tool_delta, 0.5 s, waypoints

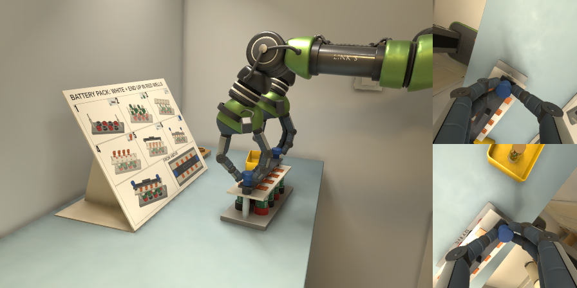R 163 236 876, 18 98 7, 91 -19 38, 18, tips 0 -19 145, 12 15 146, -12 16 147. L 72 235 678, 18 98 0, -98 18 -1, 17, tips 0 18 145, 12 -16 146, -12 -17 146. Base. Camera 348, 1 25 97, 100 -4 0

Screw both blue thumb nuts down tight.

R500499499502495529485t500510497i500495498m500492497 L499501499498505529486t500488496i500507497m500506498 B500500500
